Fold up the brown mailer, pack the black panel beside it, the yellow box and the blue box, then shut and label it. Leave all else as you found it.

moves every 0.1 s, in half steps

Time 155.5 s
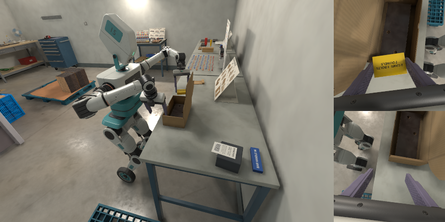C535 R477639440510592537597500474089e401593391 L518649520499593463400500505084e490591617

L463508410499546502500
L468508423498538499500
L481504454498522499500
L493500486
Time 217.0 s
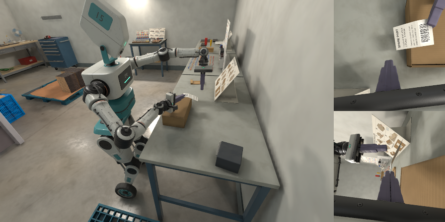C535 R520640492563512577492599491000e443625374 L555639510494594466401500516000e487580551

hold
hold
hold
B496500497
B483500490
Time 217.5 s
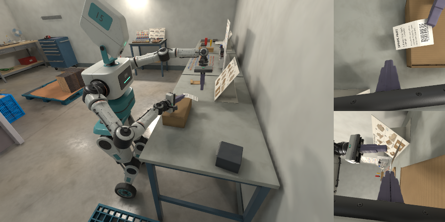C535 R519640492564512576492599491000e442625374 L555639509494594466401500517000e486580551

B468501480
B458501474
R494496498 L497496497 B458501475
B468500481
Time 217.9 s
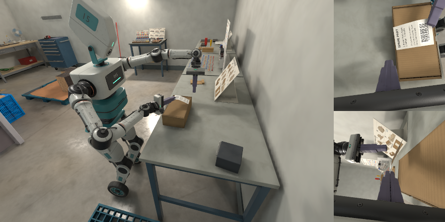C535 R501639485569512571492599491000e417624374 L538638499492594467403500524000e474580547

R504502502 L504504502 B485500490
hold
hold
hold
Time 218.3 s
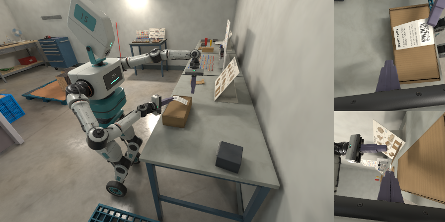C535 R500640484570512571492599491000e412625374 L537639499491594467403500525000e472580546

hold
hold
hold
hold
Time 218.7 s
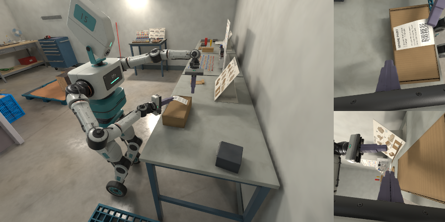C535 R500640484570512571492599491000e412625374 L537639498491594467403500525000e472580546

hold
R494500493500506500500 L497500488500506500500
R490498487500510500500 L495500476500510500500
R491498490 L495500481
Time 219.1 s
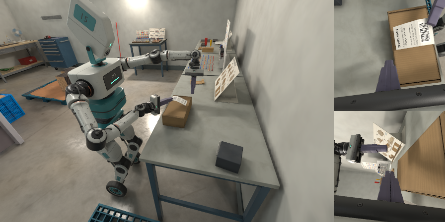C535 R498639483573512568491599492000e410625373 L536639495490594467404500529000e472581542

hold
L499500502
hold
hold
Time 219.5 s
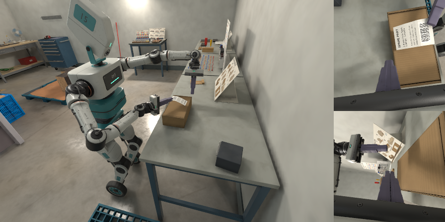C535 R498639483573512568491599492000e410625373 L536639495490594467404500529000e472581542

hold
hold
L502500501
L502498501
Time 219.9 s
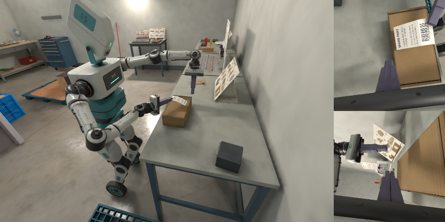C535 R498639483573512568491599492000e410625373 L536639495490594467404500529000e472581541

hold
hold
R497526503 L482512481
R494550504 L462524462
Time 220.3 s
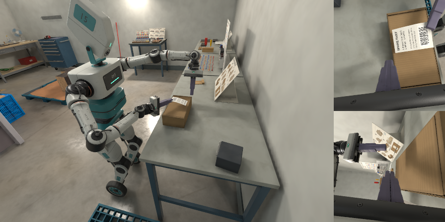C535 R497644483573512568491599491000e409627373 L533641492490594467404500529000e472580544

R491548505 L452528455
R489536504 L451528453
R490530502 L456526457
R490526502 L461524464
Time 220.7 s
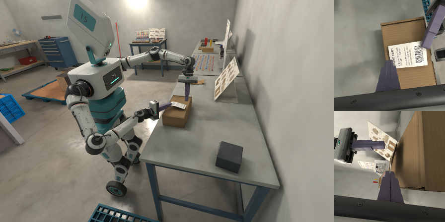C535 R495651484573512568491599492000e405635376 L523647482490594468404500529000e471578551

R495516502 L465528480
L470536500
L480536506
L488530503
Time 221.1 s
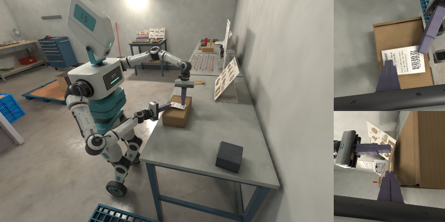C535 R495653484573512568491599492000e404637376 L517654482490594467404500529000e471579556

L496526500
L499524502
L502516501
Le500498496
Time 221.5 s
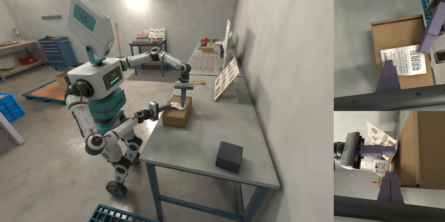C535 R495653484573512568491599492000e404637376 L517657482490594467404500529000e471580556

hold
hold
R500500500500500500513
hold
